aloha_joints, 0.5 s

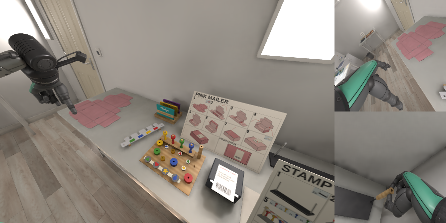R joints 107 92 -110 65 89 -43 11, 437 -736 180, 8 1 -100, 81 -58 6, 5, tips 17 32 107, 18 59 108, 6 45 63, -10 43 56, -22 42 51. L joints 114 84 -92 116 61 -106 87, 427 452 327, 1 0 -100, -42 -91 -1, 96, tips 15 12 123, 24 -106 124, 6 -107 125, -10 -40 66, -21 -39 59. Torso joints 292. Base. Head 9 31. Camera 123 13 564, 80 13 -59, 15 -99 -1
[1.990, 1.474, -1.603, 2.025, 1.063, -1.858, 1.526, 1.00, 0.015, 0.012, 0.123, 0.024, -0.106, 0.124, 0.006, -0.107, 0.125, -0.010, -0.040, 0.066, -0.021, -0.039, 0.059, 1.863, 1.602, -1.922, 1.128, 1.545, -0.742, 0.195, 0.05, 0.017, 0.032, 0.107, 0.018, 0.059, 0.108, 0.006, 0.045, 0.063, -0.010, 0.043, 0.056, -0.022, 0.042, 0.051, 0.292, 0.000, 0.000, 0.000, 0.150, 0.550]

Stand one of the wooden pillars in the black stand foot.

[1.990, 1.474, -1.603, 2.025, 1.063, -1.858, 1.526, 1.00, 0.016, 0.012, 0.123, 0.024, -0.106, 0.124, 0.005, -0.106, 0.125, -0.010, -0.040, 0.066, -0.021, -0.039, 0.059, 1.824, 1.587, -1.950, 1.111, 1.583, -0.685, 0.190, 0.00, 0.018, 0.037, 0.105, 0.019, 0.053, 0.105, 0.007, 0.045, 0.062, -0.010, 0.043, 0.057, -0.022, 0.042, 0.051, 0.292, 0.000, 0.000, 0.000, 0.148, 0.550]
